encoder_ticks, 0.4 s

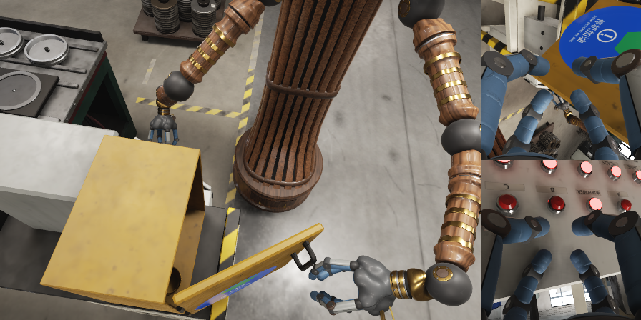R joints 45 55 137 75 142 86 -14, 291 -650 654, 70 6 -71, 57 56 60, 44, tips 0 -32 179, 31 0 178, 0 32 179, -30 0 178. L joints 19 77 -72 46 -69 73 -16, 916 7 1181, 4 -73 -68, 81 -38 45, 44, tips 0 32 179, 32 0 179, 0 -32 179, -32 0 179. Torso joints 476. Camera 1051 -244 2011, -49 0 -87, -14 99 7
2556,2677,3607,2907,3667,3024,1883,44,0,-32,179,31,0,178,0,32,179,-30,0,178,2268,2926,1228,2576,1263,2879,1864,44,0,32,179,32,0,179,0,-32,179,-32,0,179,476

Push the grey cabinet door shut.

2550,2696,3601,2813,3657,2957,1957,44,0,-31,179,31,0,178,0,31,178,-35,0,180,2269,2926,1228,2577,1263,2879,1864,44,0,32,178,32,0,179,0,-32,179,-32,0,179,476
